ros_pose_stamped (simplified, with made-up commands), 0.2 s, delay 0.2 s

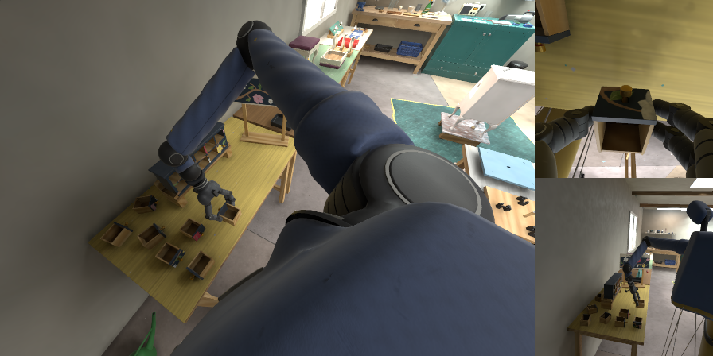R 525 -181 98, -36 -13 -92, 36 -93 -1, 65, tips 0 -44 176, 15 43 178, -15 43 178. Base. Camera 110 -58 864, 43 -42 -80, -70 -71 0
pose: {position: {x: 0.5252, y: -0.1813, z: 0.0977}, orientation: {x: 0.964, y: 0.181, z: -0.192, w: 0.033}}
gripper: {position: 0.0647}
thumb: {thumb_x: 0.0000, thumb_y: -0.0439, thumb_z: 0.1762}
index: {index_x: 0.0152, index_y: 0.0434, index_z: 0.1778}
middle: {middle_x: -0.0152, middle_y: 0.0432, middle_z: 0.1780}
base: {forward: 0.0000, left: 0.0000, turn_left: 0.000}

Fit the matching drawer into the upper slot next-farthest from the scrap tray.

pose: {position: {x: 0.5253, y: -0.1814, z: 0.1013}, orientation: {x: 0.964, y: 0.181, z: -0.194, w: 0.033}}
gripper: {position: 0.0501}
thumb: {thumb_x: 0.0000, thumb_y: -0.0299, thumb_z: 0.1742}
index: {index_x: 0.0152, index_y: 0.0324, index_z: 0.1768}
middle: {middle_x: -0.0152, middle_y: 0.0303, middle_z: 0.1760}
base: {forward: 0.0000, left: -0.0001, turn_left: 0.000}
